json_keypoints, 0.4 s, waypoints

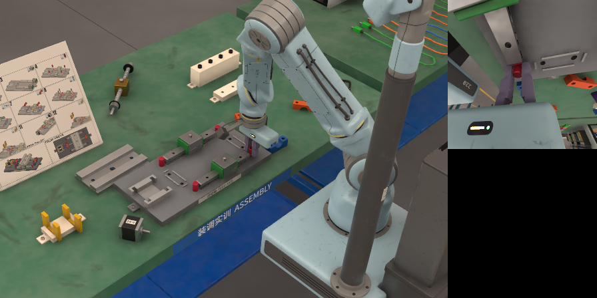R 393 36 39, 0 0 -100, 100 -1 0, 13. Base. Camera -554 1141 1217, 53 -56 -63, -70 -71 4
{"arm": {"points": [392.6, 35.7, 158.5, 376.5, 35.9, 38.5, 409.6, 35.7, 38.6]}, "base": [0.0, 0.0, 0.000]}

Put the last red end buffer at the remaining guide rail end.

{"arm": {"points": [393.3, 36.0, 148.7, 383.8, 36.3, 28.7, 403.8, 36.1, 28.8]}, "base": [0.0, -0.2, 0.000]}
